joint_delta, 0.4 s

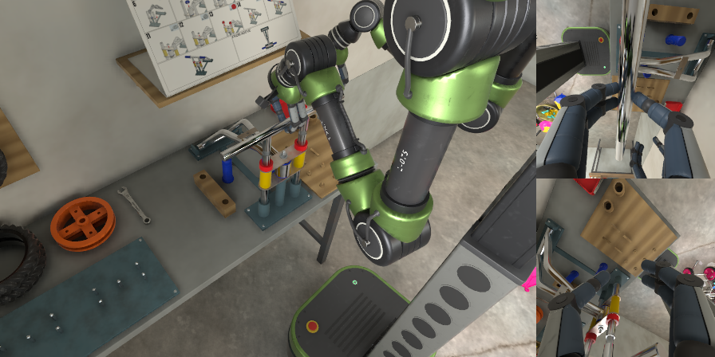R joints -11 -4 121 19 -81 153, 464 -110 282, 0 0 -100, -76 -65 0, 43, tips 0 -31 146, 12 30 147, -12 30 147. L joints -15 -13 138 -1 -85 -168, 395 121 336, -1 -12 -99, 100 -10 0, 16, tips 0 17 144, 12 -16 146, -12 -16 146. Torso joints 830. Base. Camera -62 656 960, 44 -46 -77, -69 -72 4

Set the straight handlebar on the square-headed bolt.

R500500500500500500499t500500500i500500500m500500500 L500486483499531501485t500480491i500517493m500517493 B500500500
